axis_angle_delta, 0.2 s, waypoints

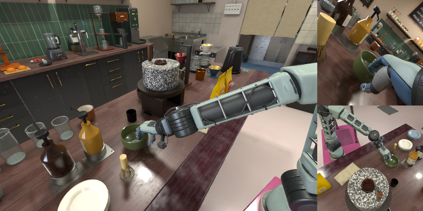R 714 370 963, 24 11 -96, 87 41 26, 35, tips 13 15 105, 20 63 106, 5 63 105, -9 34 56, -18 33 50. Camera 323 547 1406, 71 -45 -54, -54 -84 -1

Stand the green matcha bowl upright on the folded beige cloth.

position: 0.0 0.0 0.0; gripper: 2.9; thumb: 0.0 0.5 0.0; index: 0.0 -0.6 0.0; middle: 0.0 -0.5 0.0; ring: 0.0 0.0 0.0; little: 0.0 0.0 0.0
